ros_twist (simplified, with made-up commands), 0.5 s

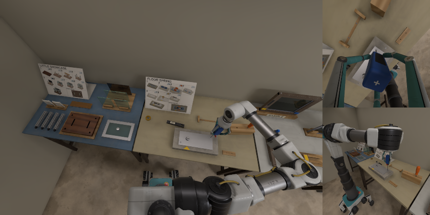R 403 -404 188, -1 1 -100, -100 7 1, 43, tips 0 -25 199, 27 14 199, -22 17 199. Base. Camera 48 -12 1158, 50 0 -87, -1 -100 -1

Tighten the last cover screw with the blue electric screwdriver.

twist: {linear: {x: 0.000, y: 0.002, z: 0.017}, angular: {x: 0.00, y: 0.00, z: 0.23}}
gripper: {position: 0.028}
thumb: {thumb_x: 0.000, thumb_y: 0.000, thumb_z: 0.000}
index: {index_x: -0.001, index_y: 0.002, index_z: 0.002}
middle: {middle_x: -0.001, middle_y: -0.002, middle_z: 0.002}
cmd_vel: {linear: {x: 0.000, y: 0.000}, angular: {z: 0.000}}
